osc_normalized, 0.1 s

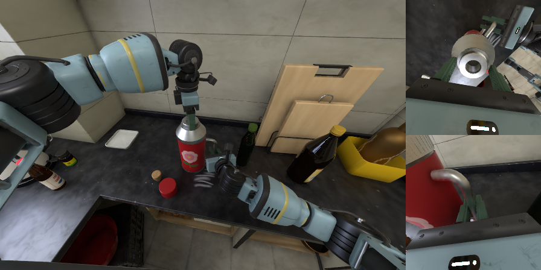R 594 -25 107, 92 25 -31, 27 -96 0, 13. L 589 68 272, 0 0 -100, -96 -27 0, 75. Base. Head 3 43. Camera 190 4 572, 73 3 -68, 5 -100 0

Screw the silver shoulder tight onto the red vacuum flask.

[0.000, 0.000, 0.000, 0.000, 0.000, 0.000, 1.00, 0.000, 0.000, 0.000, 0.000, 0.000, 0.307, -0.36, 0.000, 0.000, 0.000, 0.000, 0.000]
